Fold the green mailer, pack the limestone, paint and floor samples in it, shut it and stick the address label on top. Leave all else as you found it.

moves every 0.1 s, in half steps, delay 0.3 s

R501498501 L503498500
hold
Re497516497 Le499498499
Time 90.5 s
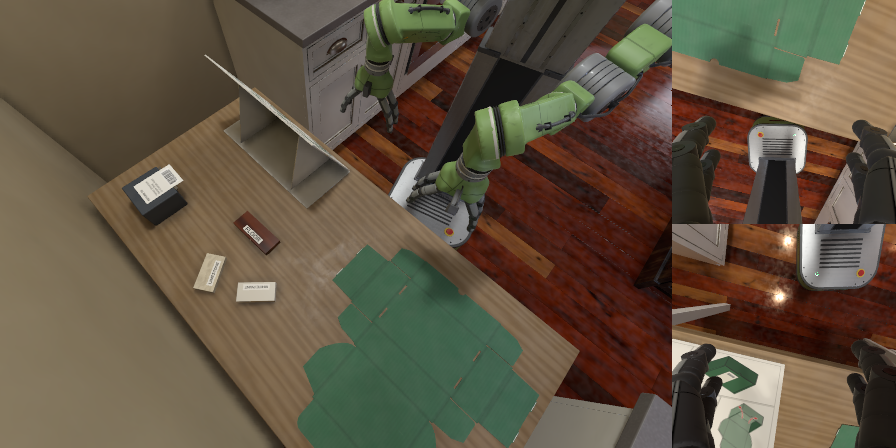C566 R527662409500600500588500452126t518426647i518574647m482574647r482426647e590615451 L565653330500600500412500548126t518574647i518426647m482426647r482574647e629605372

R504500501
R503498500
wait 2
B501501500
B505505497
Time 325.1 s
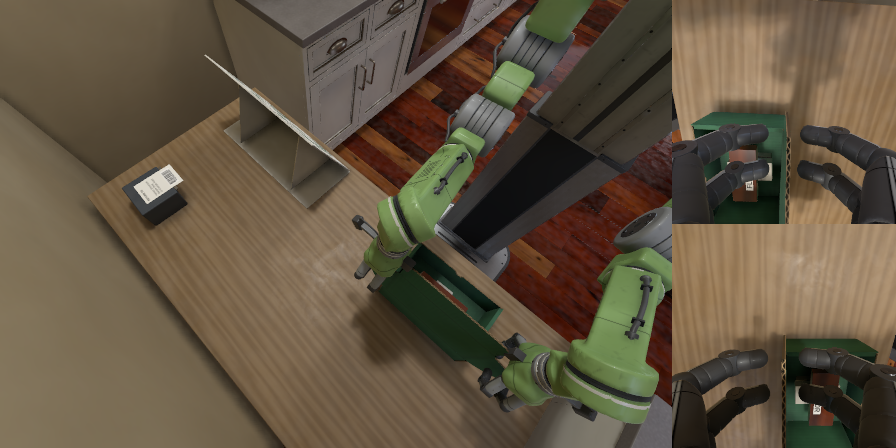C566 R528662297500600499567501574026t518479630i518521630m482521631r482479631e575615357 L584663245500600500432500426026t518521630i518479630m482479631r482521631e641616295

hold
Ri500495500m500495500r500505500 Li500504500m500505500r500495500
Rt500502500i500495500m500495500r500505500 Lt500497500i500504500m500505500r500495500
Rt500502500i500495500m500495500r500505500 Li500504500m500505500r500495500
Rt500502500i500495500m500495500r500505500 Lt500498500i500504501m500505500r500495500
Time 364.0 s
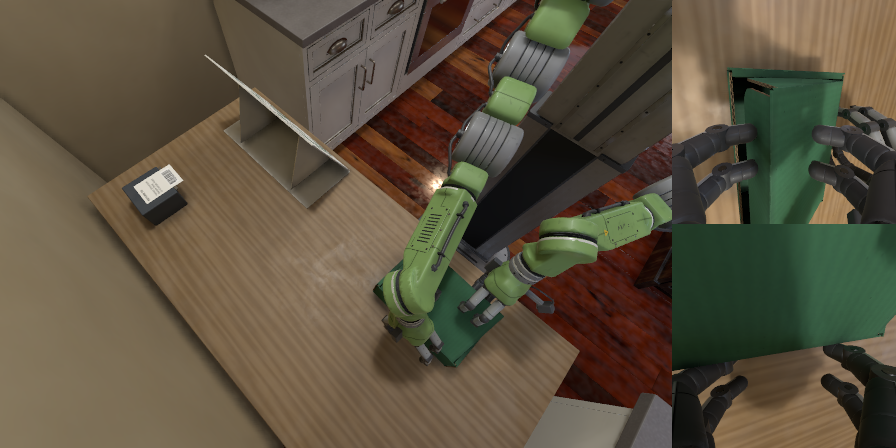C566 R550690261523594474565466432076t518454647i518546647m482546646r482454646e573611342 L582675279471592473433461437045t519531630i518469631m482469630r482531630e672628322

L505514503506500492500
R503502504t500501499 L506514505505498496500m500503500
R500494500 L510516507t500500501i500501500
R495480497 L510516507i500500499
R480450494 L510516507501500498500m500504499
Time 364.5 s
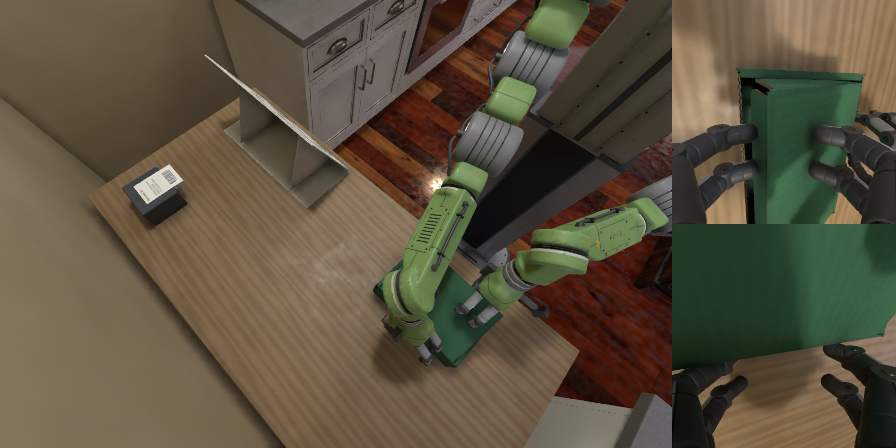C566 R550690261523594475564466432076t518454647i518546647m482546646r482454646e573611342 L583678279480596481430472434045t519531630i518470631m482470630r482531630e667627320

R469422499500498500500t500499500 L509516509
R465414515t500499501 L509514509t499498500
R467422528501494503500 L509512509503500499500t499497500i500499500
R474448536503484511500 L509514509504500497500i500499501m500501500
R480476542504476518500 L507514508m500498500
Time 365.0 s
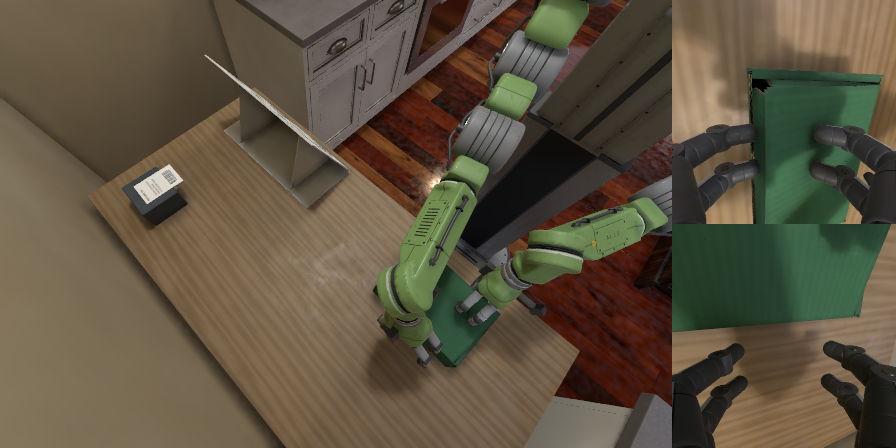C566 R544678261523594475565466432076t518454646i518546647m482546646r482454646e571607341 L585682281480596482430473433047t519533631i518470630m482471630r482532630e668628321

R482494543505472521500 L506514505502500496500t500498500
R483496541505470521500 L506516505502500496500m500497500
R483496541504470522500 L504516505504500497500
R485496542504472522500 L504514505504500497500
R485496542505472521500 L504512505
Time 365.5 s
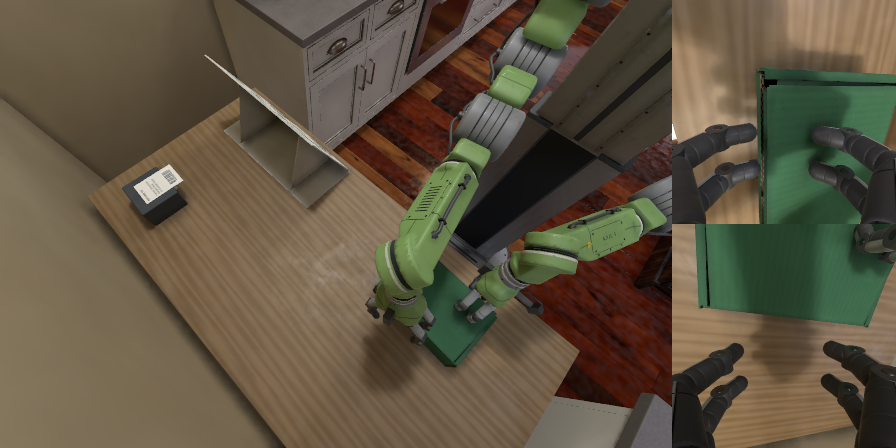C566 R537669271514597480580477445076t518454647i518546647m482546646r482454646e572606347 L586685283483597484430476433046t518531631i518469631m482471630r482531630e669628321

R485496542505472521500 L504510505501500498500t501499500
R484498543504470522500 L504506502
R485498542504470522500 Lt501500500
R485498542504472522500 L504502502
R483496541504472522500
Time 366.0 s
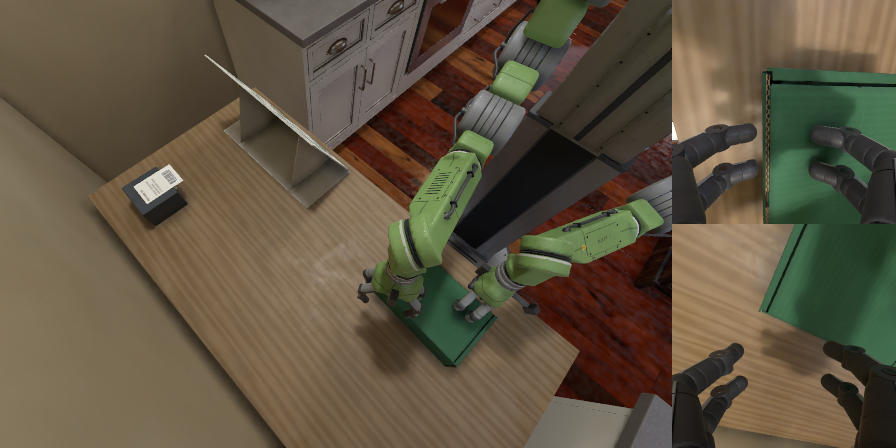C566 R532668282498599485595497469076t518454647i518546647m482546646r482454646e576610354 L587688283485598485429479433045t518530630i518469631m482469630r482531630e669629321

R483496541505472521500 Lt500501501
R485496542504472522500 L502498501r500499501
R485498542504472522500 L502486501
R485498542504472522500 L504472502
R485496542504470522500 L502462501
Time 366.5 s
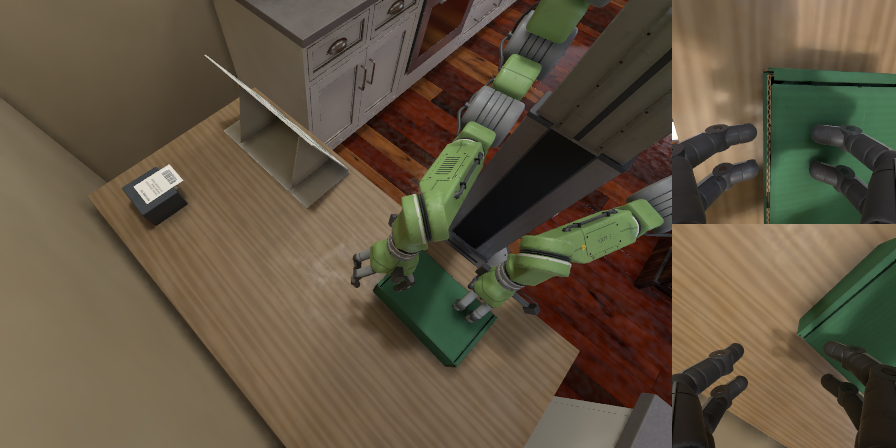C566 R527667294482597486598518496076t518454647i518546647m482546646r482454646e582616364 L587689284485598485429479433045t519530630i518469631m482469630r482531630e669629321

R485496542504470522500 L501458503503500499500
R485498542504472522500 L500454500
R483498541504472522500 L497454496502500496500
R484498539503474520500 L497454496503500495500
R487498534502478517500 L497460496
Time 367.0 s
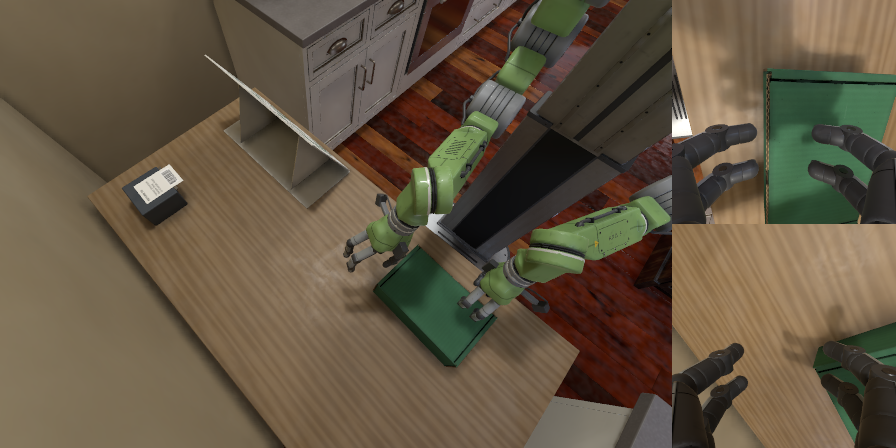C566 R522667305466592482589538524076t518454647i518546647m482546646r482454646e589622375 L587680284485598486429480432046t519531631i518469631m482469630r482531631e669627321

R493500521502486513500 L498478499
R500500509 L500492500
hold
hold
hold
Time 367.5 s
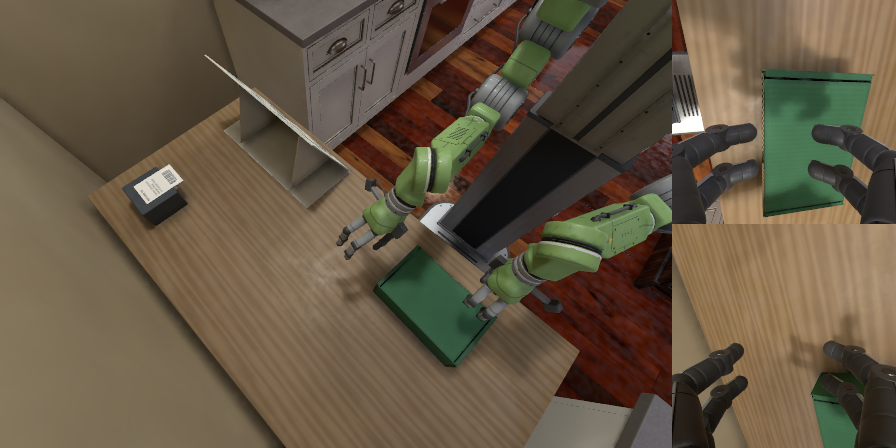C566 R518667313457587477576549542076t518454647i518546647m482546646r482454646e595626384 L587671283487598488429482432046t519531631i518469631m482469630r482531631e665623319

Rt500496501i500504501m500504501r500496501
Rt500488502i500513502m500513502r500487502
Rt500478501i500522501m500522501r500478501
Rt500480499i500522499m500523499r500478499
Rt500488499i500515498
Rt500492498
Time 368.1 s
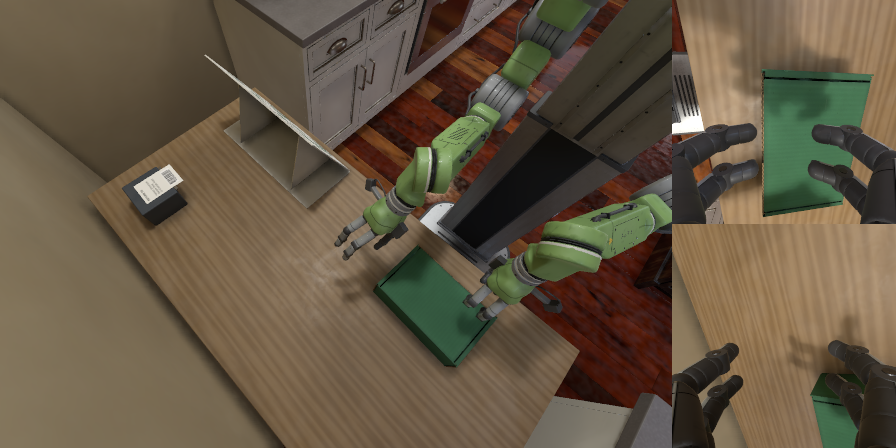C566 R518666313457587477577549542094t518445648i518555648m482555648r482445648e595626384 L587671283487598488429482432046t519531631i518469631m482469630r482531631e665623319

hold
Rt500498500
R502496501r500499500 L502498501
R502488501t500501500e498488499 L502488501e498488499
R502474501e498474499 L502472501e498472499
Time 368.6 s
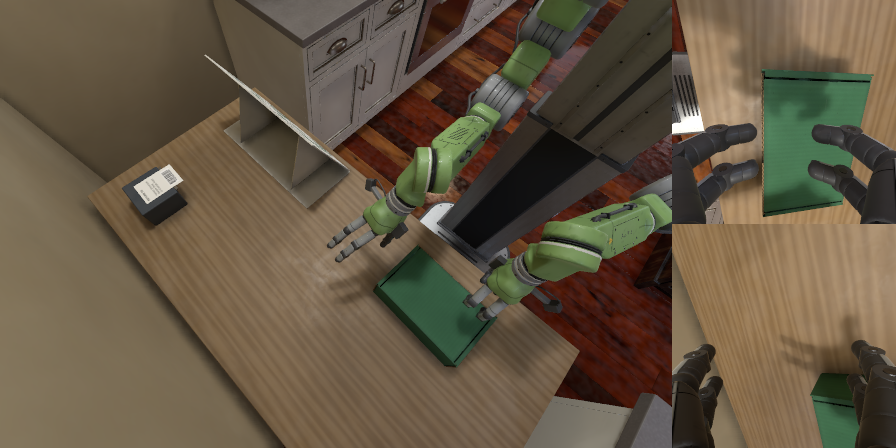C566 R518666313457587477577549542126t518425646i518574647m482574647r482427647e595626384 L587671283487598488429482432046t519531631i518469631m482469630r482531631e665623319

R502462501e498462499 L502462501e498462499
R502460501e498460499 L504462502e498460499
R502468501e498466499 L504468502e498468499
R502484501 L502484501e498484499
hold
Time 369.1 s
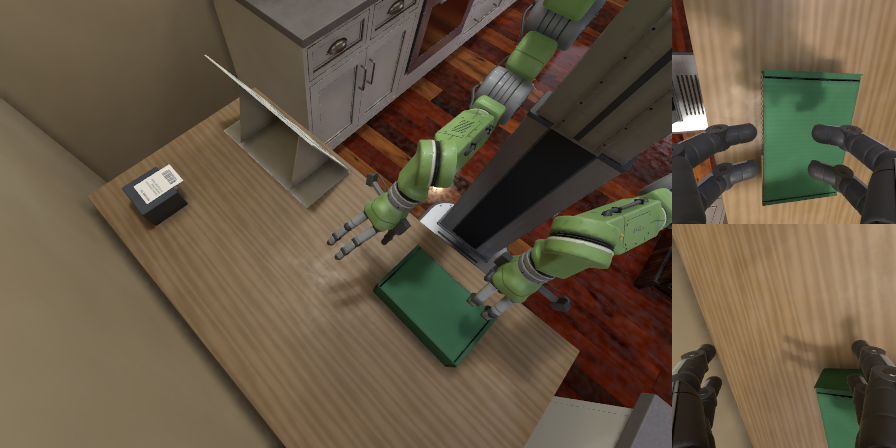C566 R518660313457587477577549541126t518426647i518574647m482574647r482426647e595621384 L587665283487598488429482432046t519531631i518469631m482469630r482531631e665618319

hold
hold
hold
hold
B503495504
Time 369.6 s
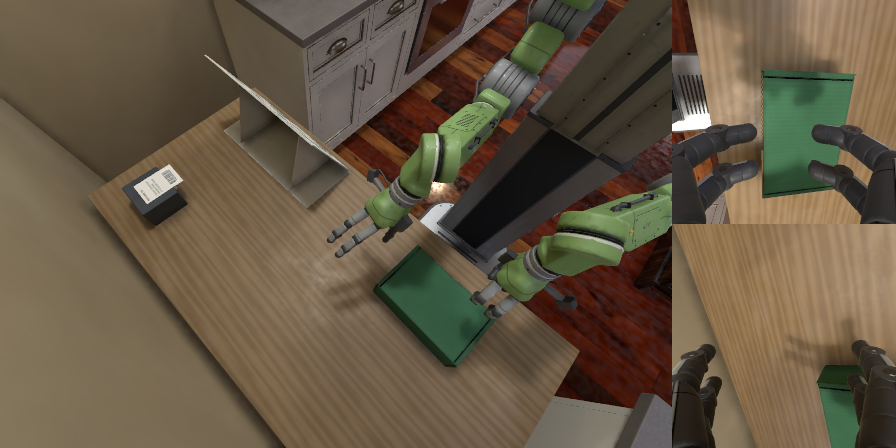C566 R518657313457587477577549542126t518426647i518574647m482574647r482426647e595617384 L587662283487598488429482432046t519531631i518469631m482469630r482531631e665614319

B508485511
B514473518
L491500504501500498500 B520463525
B525455531
B528449535
B530446537
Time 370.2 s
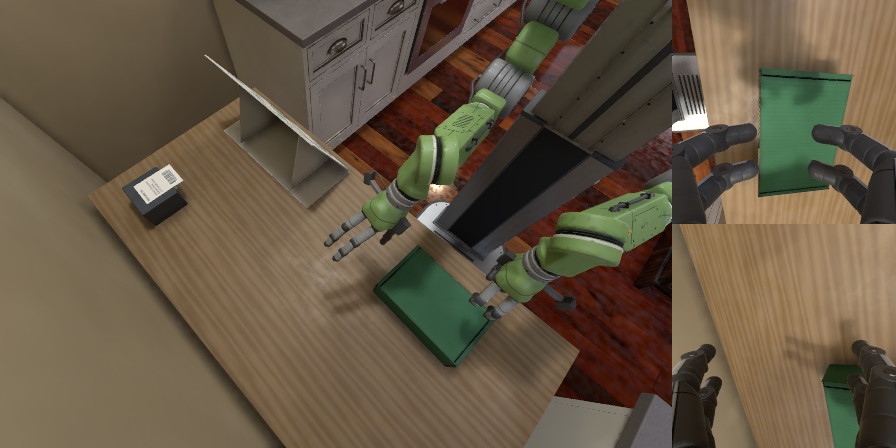C566 R515656310457587476575550544126t518426647i518574647m482574647r482426647e588617384 L585662282487598488431482430046t519531631i518469631m482469630r482531631e660614322

B530446537
R506496499500500500500 B529449536
B527453533
B523460528
B517468522
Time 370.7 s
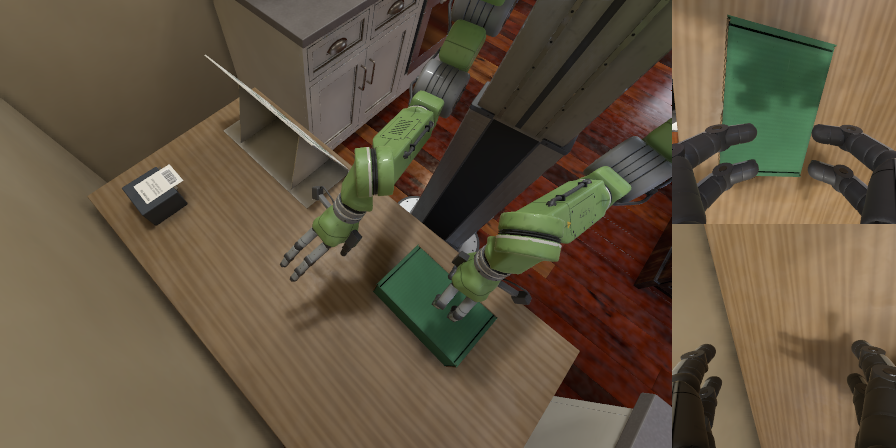C566 R491657300461587470569549553126t518426647i518574647m482574647r482426647e556617383 L564662282490599486441483421046t519531631i518469631m482469630r482531631e635614330

B511479515
B505490507
hold
hold
hold
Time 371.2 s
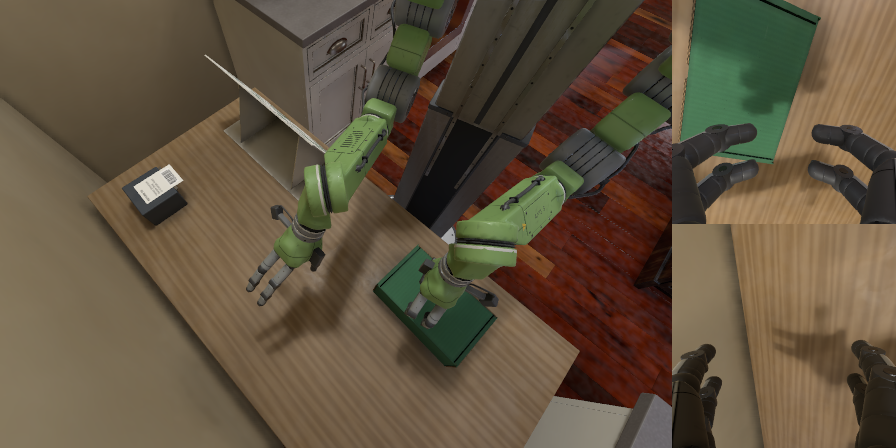C566 R477658291465587467564549559126t518426647i518574647m482574647r482426647e534617380 L551662279491599486448483416046t519531631i518469631m482469630r482531631e618614335

hold
hold
hold
hold
R503498503
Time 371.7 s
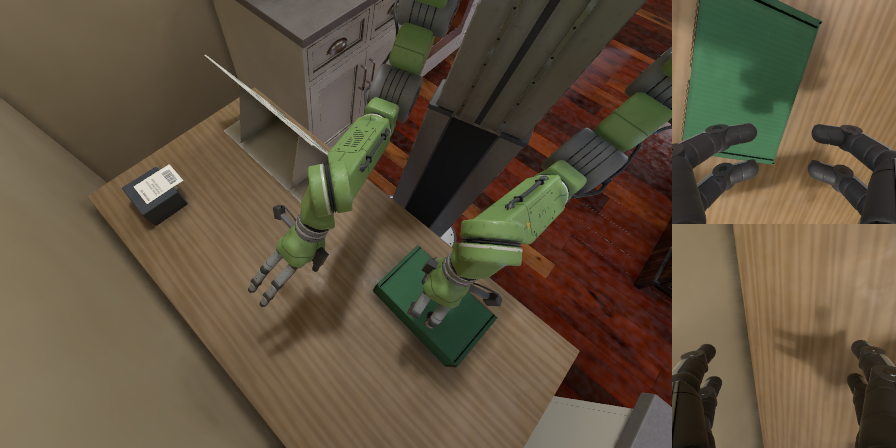C566 R478657290464587466563549560126t518426647i518574647m482574647r482426647e533617379 L552662279491598485449483416046t519531631i518469631m482469630r482531631e617614334

hold
Rt500502500i500499500m500499500r500502500 Li500502500m500501501r500498500
R493498505497506497500t500508500i500493500m500493500r500507500 L503500500501492501500t500494500i500508500m500507501r500492500
R479498511494516495500t500512500i500488500m500488500r500512500 L503500500503480503500t500490499i500511499m500511500r500494499
R465496517491524492500t500511500i500489500m500489500r500511500 L501500501504472504500t500495500i500505500m500505500r500494500
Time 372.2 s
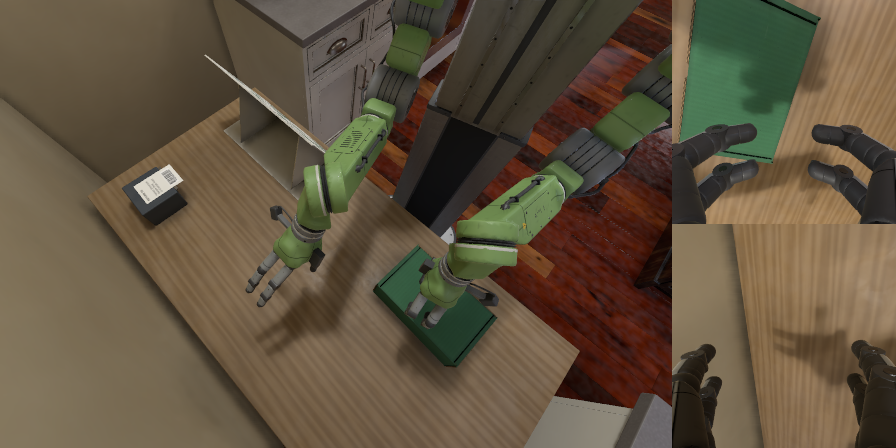C566 R476657290464587466563549560126t518426647i518574647m482574647r482426647e533617379 L551662279491599485449483416046t519531631i518469631m482469630r482531631e617614334

R460494520488528489500t500508500i500489500m500490500r500510500 L503502503504470504500t500498500i500505500m500505500r500495500
R458494521487530488500t500506500i500489500m500489500r500510500 L506502503504468504500t500499500r500496500
R457494523487532488500t500504500i500489500m500489500r500510500 L507500501506466505500
R456494524487532488500t500505500i500489500m500489500r500510500 L506500500505466507500i500501500
R456494524488532489500t500507500i500489500m500489500r500510500 L506502500504468504500t500498499i500505498m500505498r500495498
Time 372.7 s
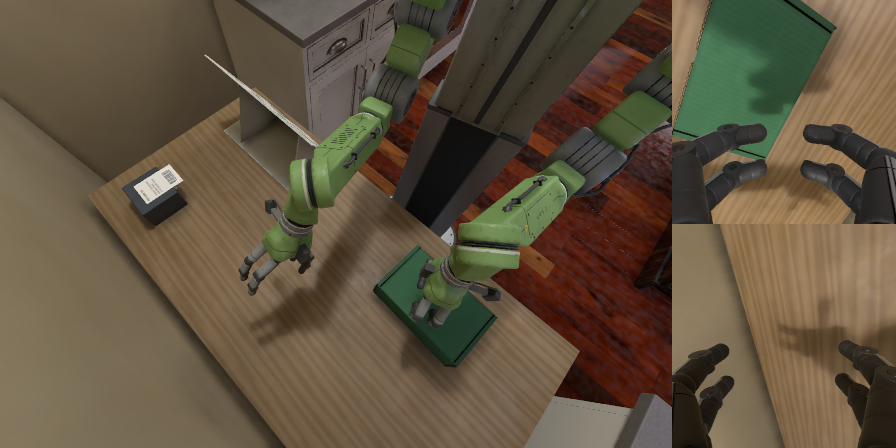C566 R471657293464587467573548548106t518439647i518561647m482561647r482439647e532617379 L551662279491599487463484408030t519523631i518477631m482477631r482523631e617613334

R456496522488532489500t500508500i500489500m500489500r500511500 L506502500504468504500t500499500i500500499m500501500r500499500
R456494522487532488500t500508500i500489500m500489500r500511500 L506500500506466505500t500498500i500499500
R454494523487532488500t500508500i500488500m500488500r500511500 L507500501506466505500m500498501r500502501
R456494524488532489500t500509500i500489500m500488500r500512500 L507500501504468504500
R459494527488534489500t500508500i500494500m500494500r500505500 L504502501504468504500m500499500
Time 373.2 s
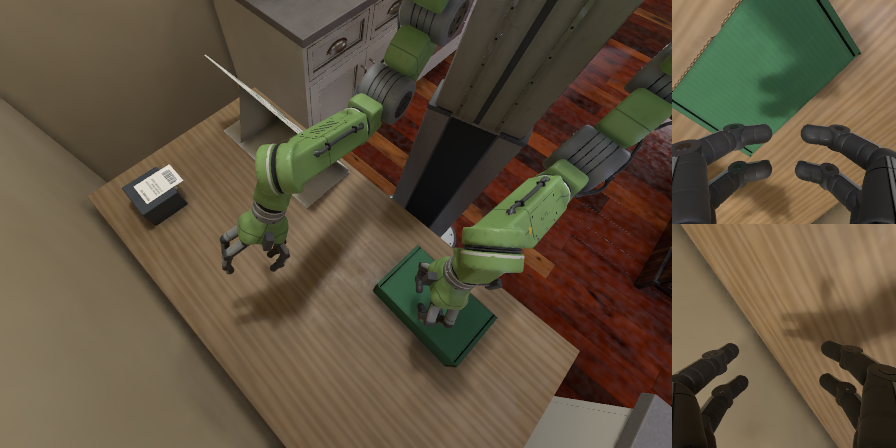C566 R459656299465587467589543518079t518449647i518544647m482544647r482454647e529616378 L552663279491599488494488401023t519521630i518482630m482482630r482518630e618612335

R460496531487534488500t500511500i500496500m500496500r500506500 L504502501504466504500
R460496534487532488500t500505500i500497499m500497499r500503499 L507500501504466504500
R460494537487532488500t500509498i500484496m500484496r500517496 L507500501506468505500
R462494538488532489500t500503500i500499500m500499500r500502500 L506500500507468504500
R462496541488532489500t500506499i500496499m500496499r500506499 L506502500506468503500
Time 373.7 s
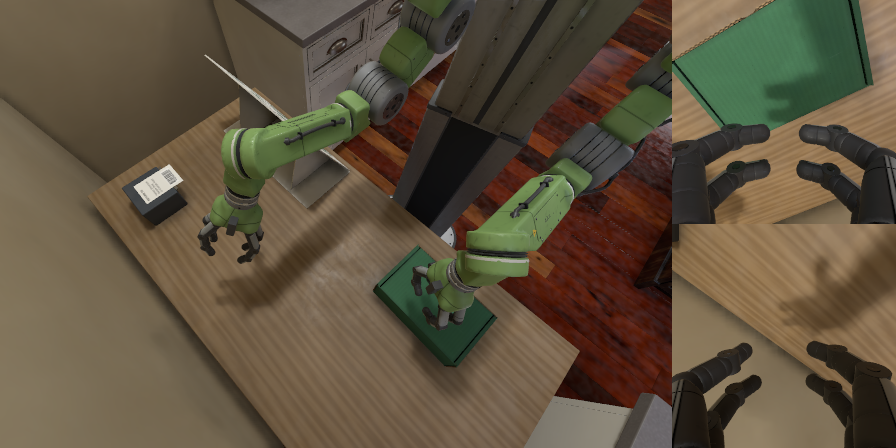C566 R445655306465588467593530481050t518464647i518530647m482530647r482469647e524614377 L554663279489599490529493405024t519520631i518480630m482480631r482520631e618611335

R463494540487532488500t500502500i500507501m500507501r500494501 L506502500504466504500
R463494540487532488500i500505501 L507502501504466504500
R463496540488532489500t500499501 L507500501506468503500
R463496540488534489500 L506500500506468503500
R463494540487534488500 L506502500507468504500
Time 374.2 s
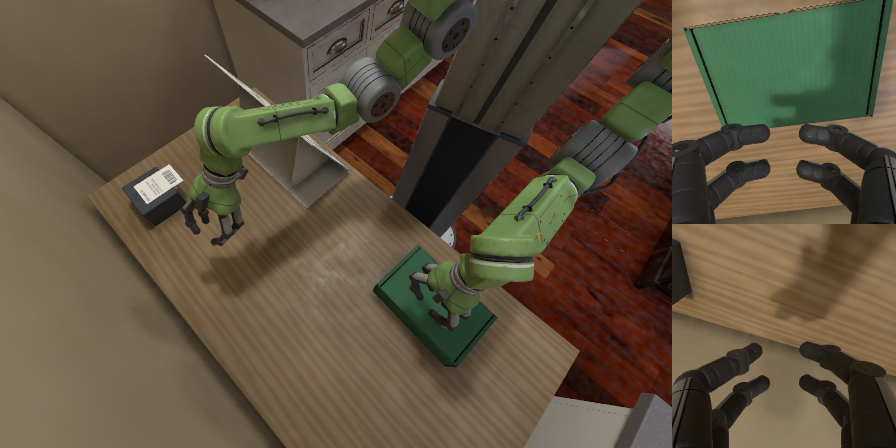C566 R435654315465588467587517453035t518472646i518523646m482523646r482477646e520613377 L555664279489599492555499416024t519520631i518480630m482480631r482520631e619610335

R463496540487532488500 L504502501506466505500
R465498541488532489500 L506500503504466504500
R466498542488532489500 L507500501506468503500
R469500545488532489500 L508502500506468503500
R469502545487532488500 L507502498506466503500
